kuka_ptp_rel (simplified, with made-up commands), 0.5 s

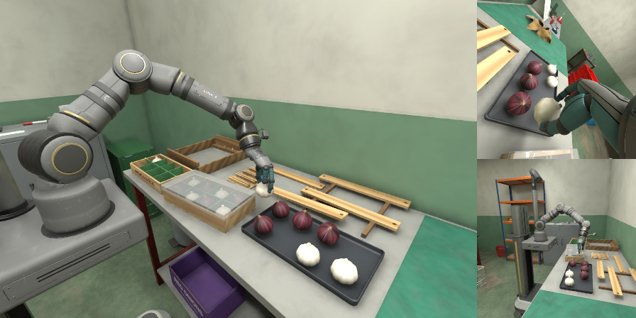R joints -18 49 -44 88 -12 56 101, 480 -219 879, -2 -7 -100, -33 -94 7, 30, tips 13 10 104, 12 66 105, 5 37 54. Torso joints 521. Base. Camera 43 -596 1204, 62 69 -38, 73 -68 -4

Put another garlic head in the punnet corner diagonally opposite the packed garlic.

PTP_REL {A1 -17.88, A2 -5.73, A3 0.68, A4 9.05, A5 -5.41, A6 -3.05, A7 4.48}
GRIP(14.5)
